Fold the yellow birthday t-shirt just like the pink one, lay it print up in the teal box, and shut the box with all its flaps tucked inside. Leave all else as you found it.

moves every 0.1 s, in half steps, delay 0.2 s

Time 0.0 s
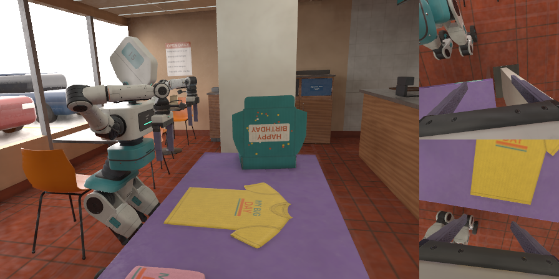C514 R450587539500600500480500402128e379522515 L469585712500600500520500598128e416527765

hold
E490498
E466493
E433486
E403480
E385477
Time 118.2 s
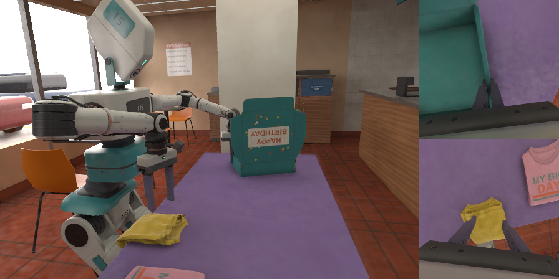C514 R457606464500600500441500419075e417524402 L527628631501600500401501484009e460540659

Re498492501 L482500447501480502500
L481500445500480500500
L481500445500478500500
L483500444500478500500
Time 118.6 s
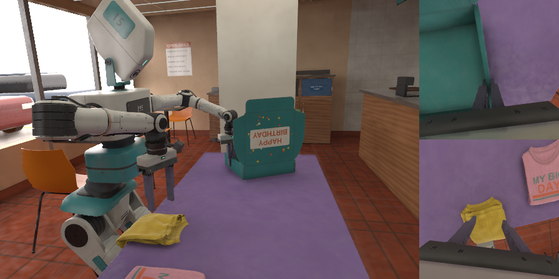C514 R457606463500600500441500419075e417524402 L523628619500600500405500469009e462539657

L483500444500476500500
L483500443500476500500
L485500442500476500500
L486500441500476500500
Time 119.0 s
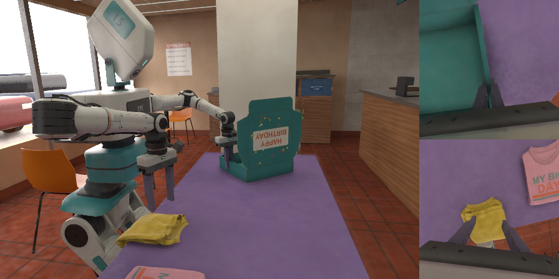C514 R457606464500600500441500419075e417524402 L519628605501600500414501450009e466540654

L486500441501474502500e528494477
L486500440500474500500e531492472
L486500441500474500500
L489500443500474500500
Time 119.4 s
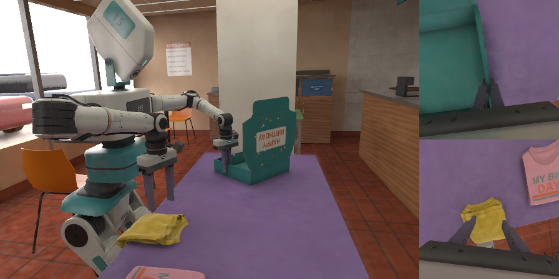C514 R457606464500600500441500419075e417524402 L516628593500600500424501435009e471539650

L490500440500474500500
L490500440500474500500
L491500442500474500500
L493500442498474501500
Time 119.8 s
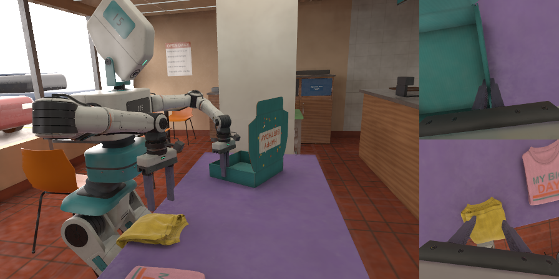C514 R457606464500600500441500419075e417524402 L513628580500600500439501421009e478540643

L493500442498476501500
L493500444500476500500
L493500444500476500500
L496500445500476500500e523498458
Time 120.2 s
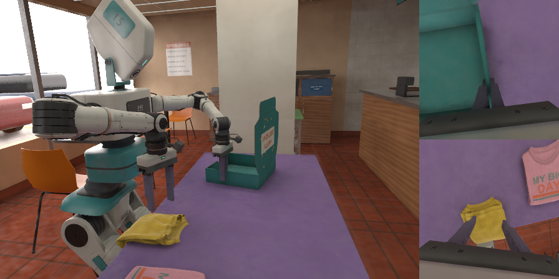C514 R457606464500600500441500419075e417524402 L511628567500600500457500410009e484541634

L496500447500478500500e522498454
L495500447500480500500e520500454
L496500447500480500500
L497500449500480500500
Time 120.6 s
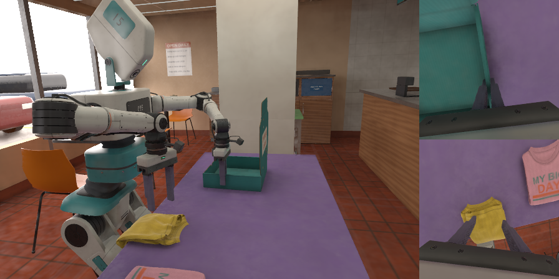C514 R457606464500600499441500419075e417524402 L510628553500600500477500403009e491541621

L498500451500482500500
L497500455500484500500
L497500455498484501500
L499500454500486500500
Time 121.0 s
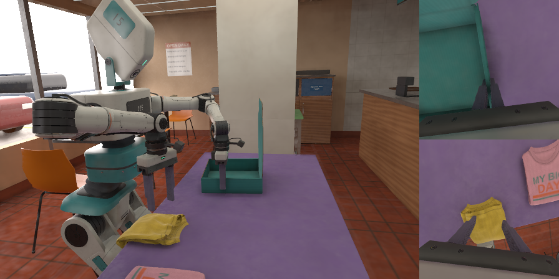C514 R457606464500600500441500419075e417524402 L509628543500600500491500400009e493542614

L499500456500488500500
L499500461500488500500
L497500463500490500500
L500500465498492501500
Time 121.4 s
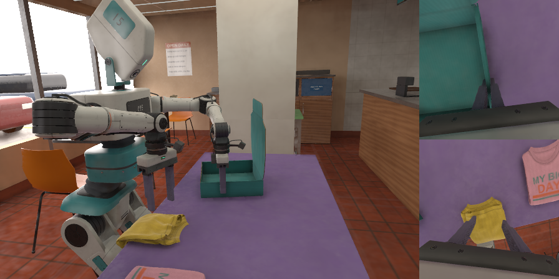C514 R457606463500600500441500419075e417524402 L509628532500600500504500400009e495543603

L500500466500494500500
L499500469500496500500
L498500473
hold
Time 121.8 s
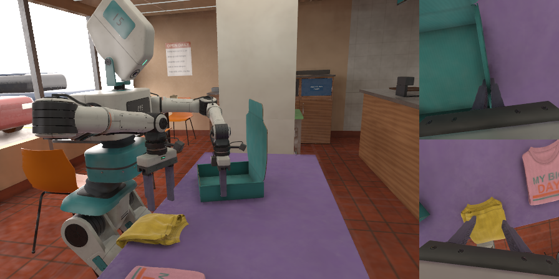C514 R457606464500600500441500419075e417524402 L509628524500600500510500400009e496544595

L499500496
hold
hold
L500500500500500500521
hold
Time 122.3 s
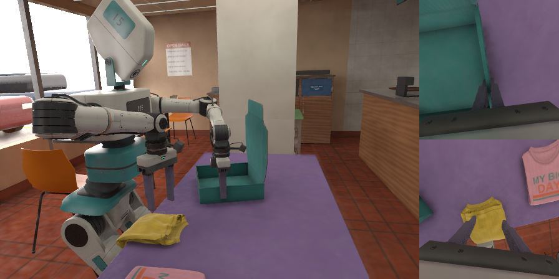C514 R457606464500600500441500419075e417524402 L509628522500600500510500401009e496544594

hold
hold
hold
hold
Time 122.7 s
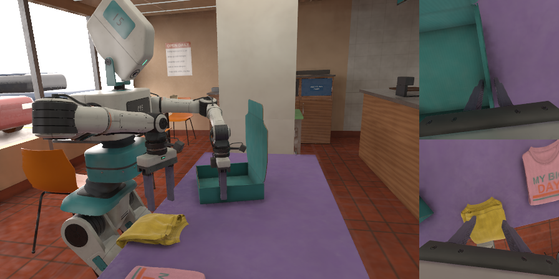C514 R457606464500600500441500419075e417524402 L509628522500600500510500401030e496544594

L500484500
L500458500500502500500
L502440499
L500438500500502500500
L500442500500504500500
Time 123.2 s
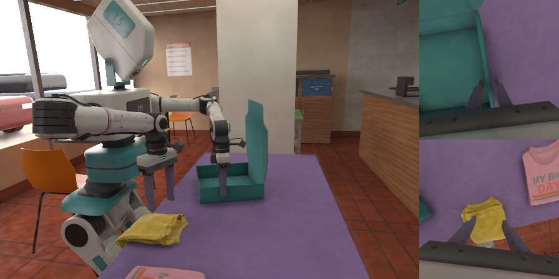C514 R457606464500600500441500419075e417524402 L509622522500600500509500400030e496542594

L500448500
L501454502501508502500
L498460507501520502500
L498462515500528500500
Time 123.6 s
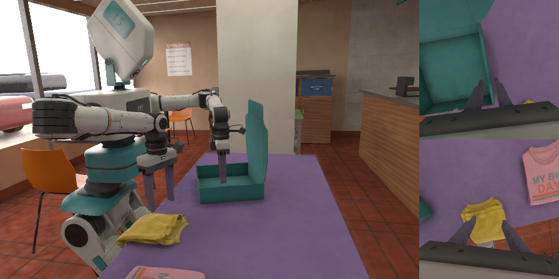C514 R457606464500600500441500419075e417524402 L509609522500600500507500400030e496536595

L494466523500528500500
L493468531500528500500
L490470536500530500500
L490470543501530502500
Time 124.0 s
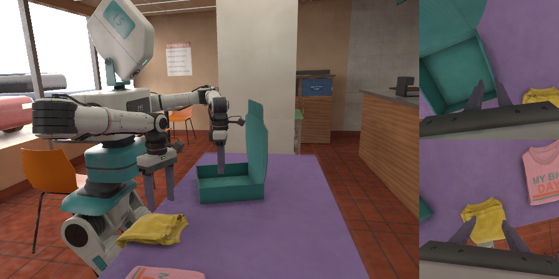C514 R457606464500600500441500419075e417524402 L508601526500600500486500401030e495532599

L492472548501528502500e491484545
L490474551500528500500e487480548
L489474553500528500500e486490550
L489476553501528502500e484494551
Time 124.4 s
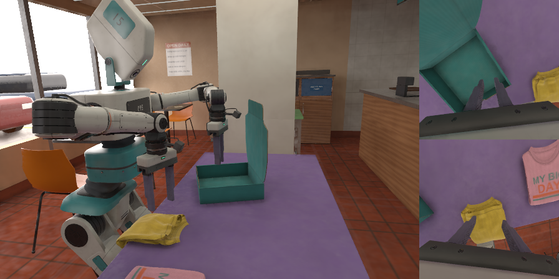C514 R457606464500600500441500419075e417524402 L506595536500600500464500407030e494528609

L490478555502528501500
L491476553502528499500
L492476550500528500500
L494478548501530502500
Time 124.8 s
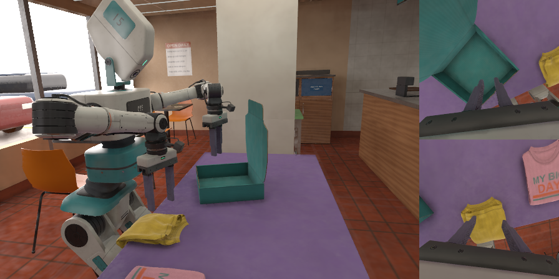C514 R457606464500600500441500419075e417524402 L503588549501600500442500418030e489526623

L496478547502530501500
L497478545500530500500
L495478545500532500500
L496480547502532501500
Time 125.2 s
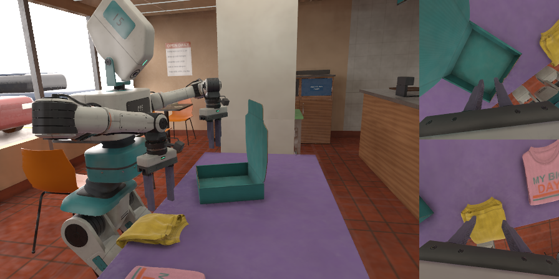C514 R457606464500600500441500419075e417524402 L502584558500600500427500432030e485526630

L497480547502532501500
L498480549500532500500
L498480549500530500500
L498480549501530502500
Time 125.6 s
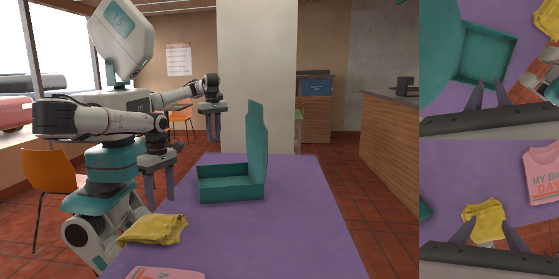C514 R457606463500600500441500419075e417524402 L501579570500600500411500455030e478526641

L499482551501532502500
L501482550502532499500
L499484551502532499500
L499484551500532500500
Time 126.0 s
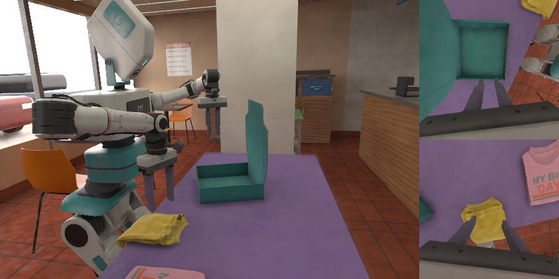C514 R457606464500600500441500419075e417524402 L501575580500600499403500475030e473527646

L501484552500532500500
L502490541502524501500
L501496518
L499500502500502500500
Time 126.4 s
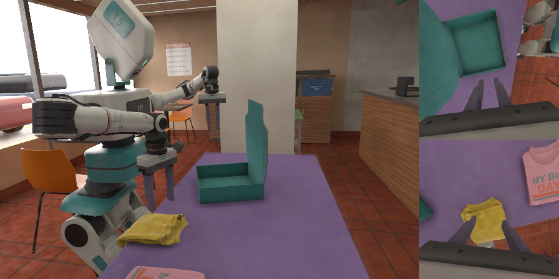C514 R457606464500600500441500419075e417524402 L501571592500600500400500501030e466529654

hold
L500500500
B497500500
B489500500
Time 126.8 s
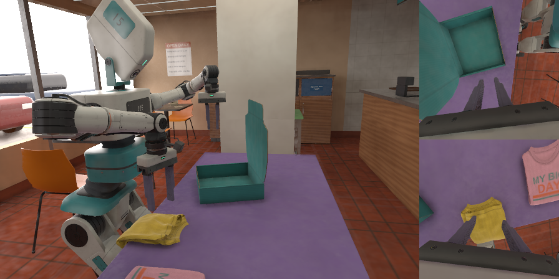C514 R457606464500600500441500419075e417524402 L501571593500600500400500502030e465529654

B478500500
B467500500
B458500500
B450500499
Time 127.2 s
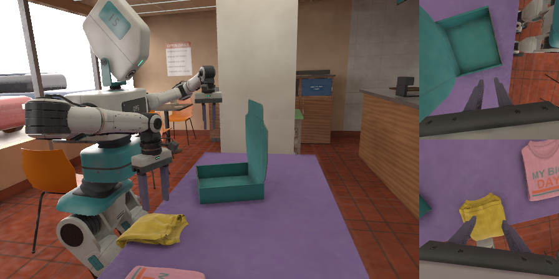C514 R449606465500600500441500419075e408524404 L492571594500600500400500502030e457529656

B443500499
B438500500
B436500500
B437500500
